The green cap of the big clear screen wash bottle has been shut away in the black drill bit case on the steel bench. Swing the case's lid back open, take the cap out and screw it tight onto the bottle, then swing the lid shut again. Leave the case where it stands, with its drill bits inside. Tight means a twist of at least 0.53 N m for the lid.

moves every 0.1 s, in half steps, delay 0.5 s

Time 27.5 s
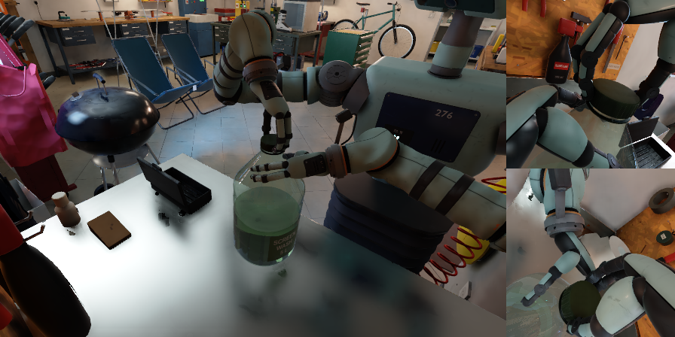C534 R513561365499600501526501403041t510511604i519565605m503565605e486558443 L513575365440545566574500567081t515507604i520415606m505407602e611564301

R503496497500570500500
R501496498498564501500t514543484
R499496498498554501500
R500496500500542500500t521543484m500484495
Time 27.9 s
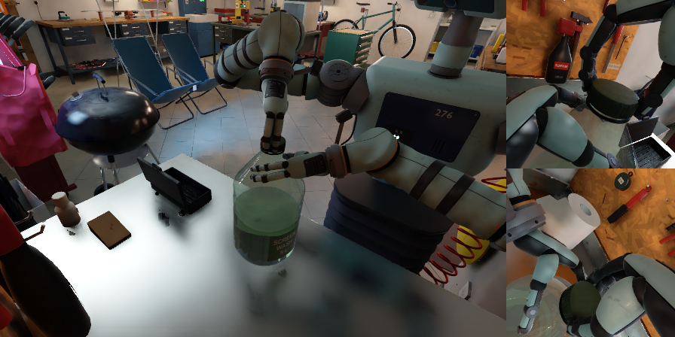C534 R513561365500600500466500406041t508511604i518564605m503565605e486545446 L513575365440545566574500567081t515507605i520415605m505406602e611564301

R500496500500526500500t523542485i497477493m499484495
Rt525539487i496479494
Rt527537488i496481494m498485496
R500496500502504499500t527536489i496482495m498486497
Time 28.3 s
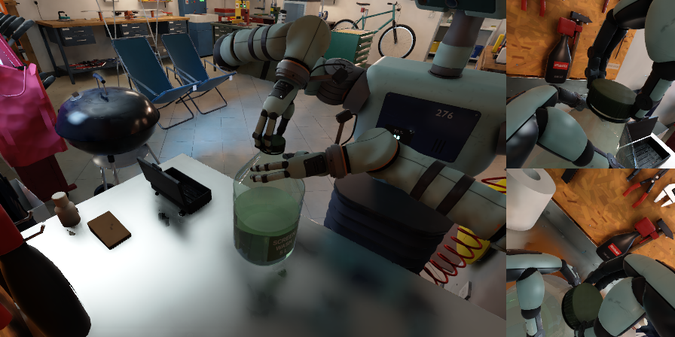C534 R513561364500600500427499431040t500512603i520563605m504566605e487533440 L513575365441545567575500566081t515507605i520415605m506406602e610564301

R500496500502508499500t526535489i497482495
R500496500502522499500t522536488m499487496
R499498502500532500500t518542483i498477493m499484495e505480475
R499498502501524502500t517543482i498476492m499483495 Lt497465501
